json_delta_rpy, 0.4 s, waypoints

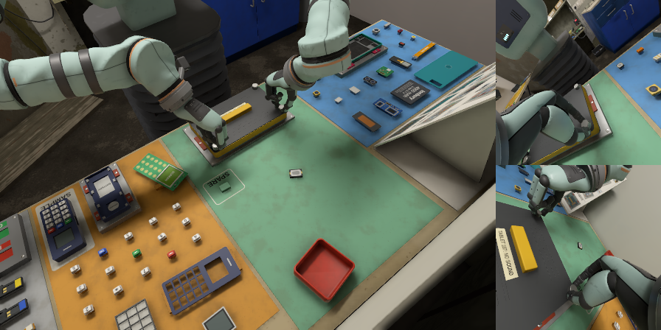R 478 -88 43, 0 -1 -100, 91 41 -1, 2, tips 13 29 104, 13 51 105, 5 37 60. L 478 88 44, 0 1 -100, 97 25 0, 3, tips 12 -27 104, 13 -49 105, 5 -36 60. Base. Camera 866 -229 500, -53 29 -80, 57 81 -9

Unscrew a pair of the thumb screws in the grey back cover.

{"right": {"position": {"x": 0.8, "y": 0.3, "z": 1.4}, "rotation": {"roll": 0.3, "pitch": 0.5, "yaw": 48.2}, "grip": 0.00, "thumb": {"thumb_x": 1.2, "thumb_y": 11.7, "thumb_z": -3.9}, "index": {"index_x": 1.9, "index_y": -12.2, "index_z": -3.9}, "middle": {"middle_x": 0.0, "middle_y": 0.0, "middle_z": -3.2}}, "left": {"position": {"x": -0.1, "y": 0.0, "z": 0.9}, "rotation": {"roll": -0.4, "pitch": 0.1, "yaw": 47.6}, "grip": 0.00, "thumb": {"thumb_x": 3.0, "thumb_y": -14.0, "thumb_z": -4.0}, "index": {"index_x": 2.0, "index_y": 10.5, "index_z": -4.0}, "middle": {"middle_x": 0.0, "middle_y": 0.0, "middle_z": -3.5}}}
